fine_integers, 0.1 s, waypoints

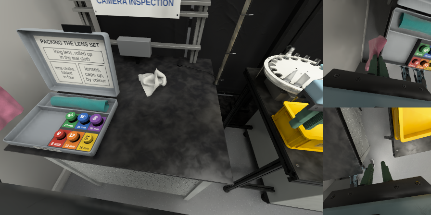R 445 -325 174, -1 0 -100, 0 -100 0, 23. L 422 626 169, 0 0 -100, -1 -100 0, 4. Base. Head 8 50. Camera 204 11 467, 64 9 -77, 14 -99 0
44462,-32485,17351,-31413,-31,111,2283,42248,62598,16920,31412,-81,4,372,0,0,0,1398,8716

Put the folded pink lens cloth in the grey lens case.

44437,-32569,17275,-31416,-31,115,2283,42311,63977,15631,31365,61,70,566,2,18,2,1298,8712
